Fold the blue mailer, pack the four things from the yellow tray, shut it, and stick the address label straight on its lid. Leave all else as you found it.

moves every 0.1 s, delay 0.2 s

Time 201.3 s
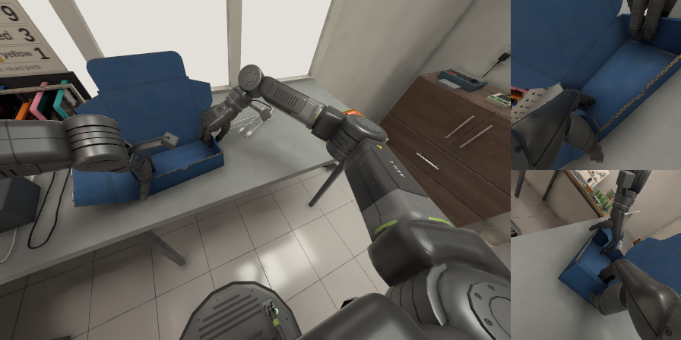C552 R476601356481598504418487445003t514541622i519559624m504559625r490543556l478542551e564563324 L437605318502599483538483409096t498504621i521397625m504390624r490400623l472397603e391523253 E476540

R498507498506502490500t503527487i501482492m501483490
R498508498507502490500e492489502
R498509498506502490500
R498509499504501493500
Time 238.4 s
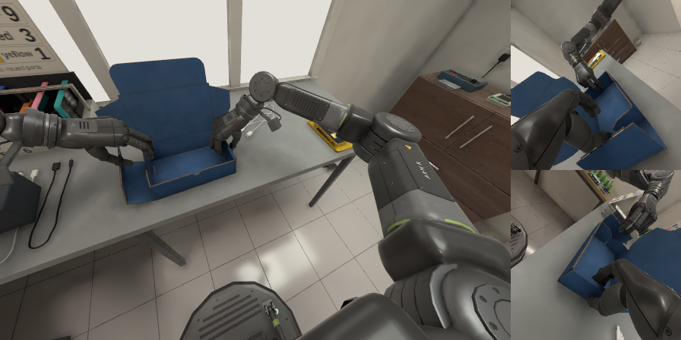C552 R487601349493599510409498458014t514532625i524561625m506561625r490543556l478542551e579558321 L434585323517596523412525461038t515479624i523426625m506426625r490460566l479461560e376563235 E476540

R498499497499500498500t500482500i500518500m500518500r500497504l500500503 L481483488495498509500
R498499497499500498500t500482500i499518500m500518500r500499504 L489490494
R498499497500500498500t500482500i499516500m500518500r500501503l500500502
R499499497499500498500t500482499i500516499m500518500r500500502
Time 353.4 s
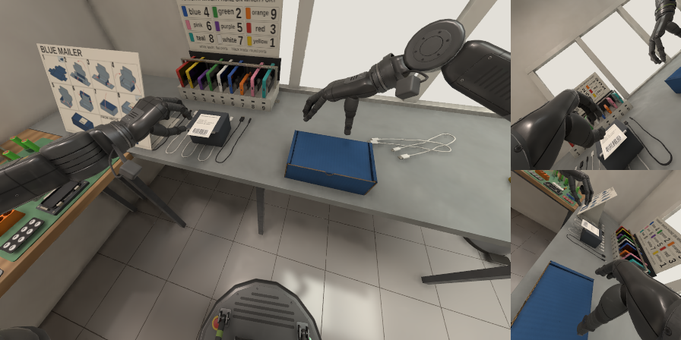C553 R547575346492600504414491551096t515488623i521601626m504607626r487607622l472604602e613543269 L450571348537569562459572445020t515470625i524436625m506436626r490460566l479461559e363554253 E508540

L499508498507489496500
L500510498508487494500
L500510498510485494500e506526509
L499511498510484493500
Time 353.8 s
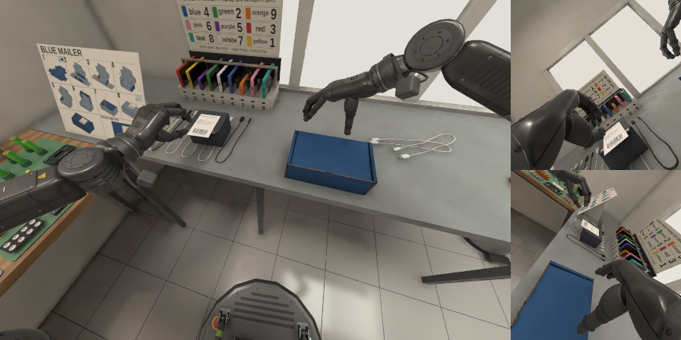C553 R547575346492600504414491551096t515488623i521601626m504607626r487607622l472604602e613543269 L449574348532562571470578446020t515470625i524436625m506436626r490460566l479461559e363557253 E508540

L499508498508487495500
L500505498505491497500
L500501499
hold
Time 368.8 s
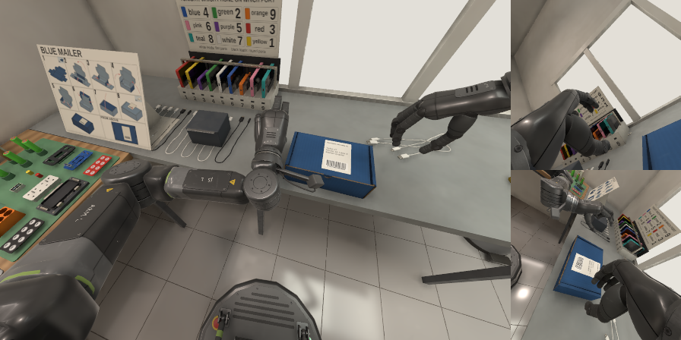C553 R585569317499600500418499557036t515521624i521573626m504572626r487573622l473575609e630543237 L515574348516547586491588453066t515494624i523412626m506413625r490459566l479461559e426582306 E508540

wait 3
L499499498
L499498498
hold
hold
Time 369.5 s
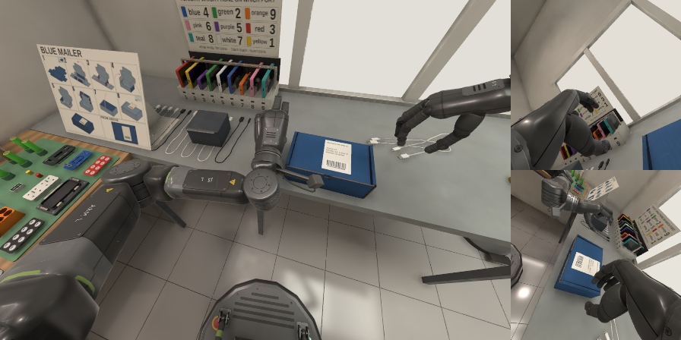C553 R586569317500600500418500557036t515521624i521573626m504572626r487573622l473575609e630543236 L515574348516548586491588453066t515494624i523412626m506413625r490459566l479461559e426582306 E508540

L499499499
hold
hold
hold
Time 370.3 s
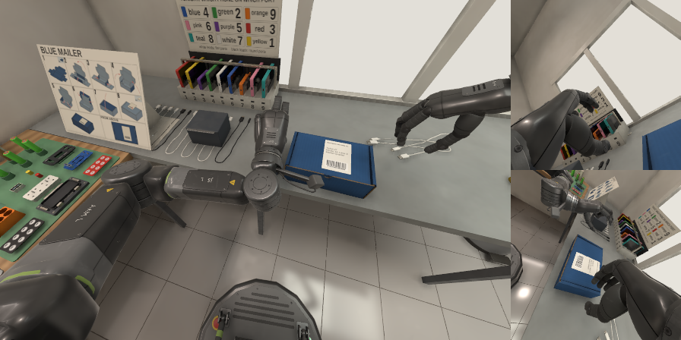C553 R586569317500600500418500557036t515521624i521573626m504572626r487573622l473575609e630543236 L515574348516548586491588453066t515494624i523412626m506413625r490459566l479461559e426582306 E508540

done
